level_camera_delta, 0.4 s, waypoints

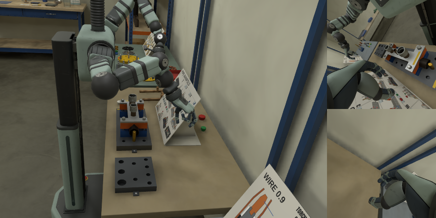R 130 558 964, 0 100 0, 96 0 -29, 40, tips 13 13 105, 20 66 106, 6 65 105, -9 34 55. L -2 542 1427, 4 100 2, 10 -2 100, 43, tips 13 -12 105, 20 -67 105, 5 -67 105, -8 -34 56. Base. Camera 808, 4 46 89, 100 -8 0

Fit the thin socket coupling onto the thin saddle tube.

R500500501500500500500t500500500i500500500m500500500r500500499 L593477579500448501499t500500500i500501500m500500500r500500500 B500500500
